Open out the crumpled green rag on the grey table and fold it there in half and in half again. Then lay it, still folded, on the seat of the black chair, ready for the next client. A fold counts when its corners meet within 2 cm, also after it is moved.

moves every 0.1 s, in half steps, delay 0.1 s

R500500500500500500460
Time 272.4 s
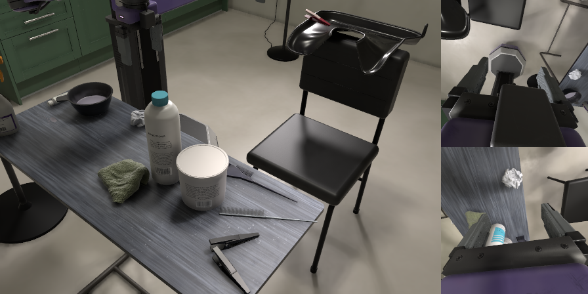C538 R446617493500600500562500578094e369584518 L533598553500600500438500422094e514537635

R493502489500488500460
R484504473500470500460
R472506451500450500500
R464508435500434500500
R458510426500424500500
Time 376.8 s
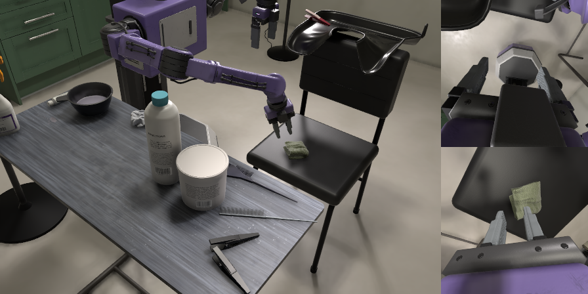C538 R555720550525597505595475519035e463641532 L535652594500600500438500422094e518580674

R490492501
hold
R498500500500500502500
hold
hold
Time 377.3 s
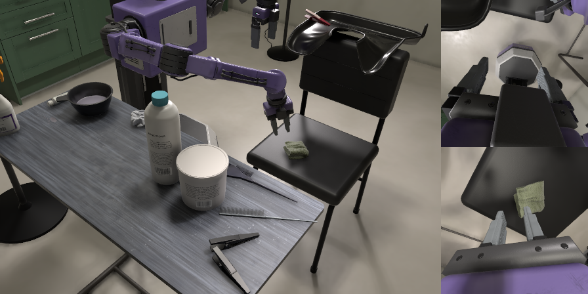C538 R553718550521598505596478519035e463639533 L535652594500600500438500422094e518580674

R492510519500500500540
R482520541500500500540
R470536572502500500540
R460548595502502502500
R452556612
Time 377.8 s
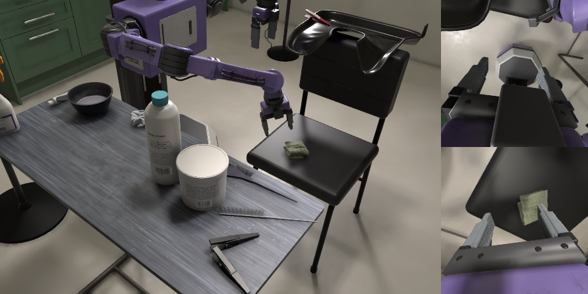C538 R551722557521598505596479519094e463639533 L535652594500600500438500422094e518580674

R450558614502502502500
R455550600502502502500
R463540581
R477524552502502500500
hold
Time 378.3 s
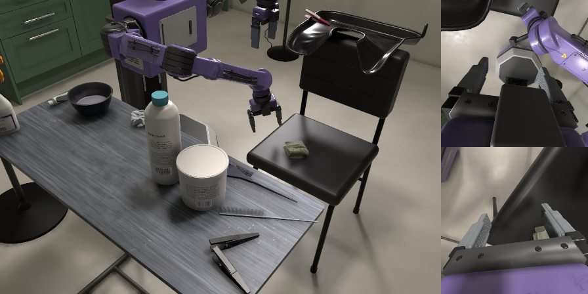C538 R542732576519598505596480517094e466641535 L535652594500600500438500422094e518580674

hold
R498502504
hold
hold
hold
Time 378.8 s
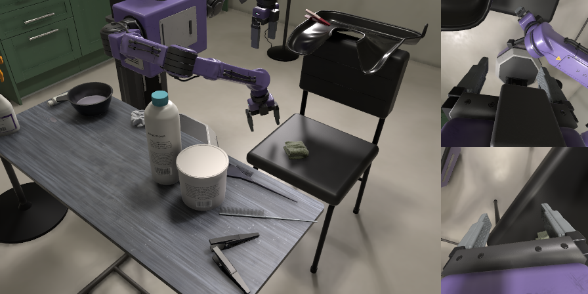C538 R541733578520598506597480516094e466642536 L535652594500600500438500422094e518580674

hold
hold
hold
hold
hold
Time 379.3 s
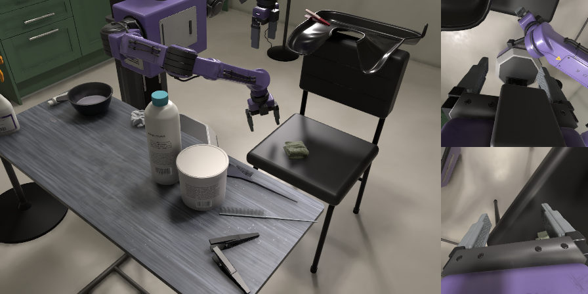C538 R541733578520598506597480516094e466642536 L535652594500600500438500422094e518580674

done
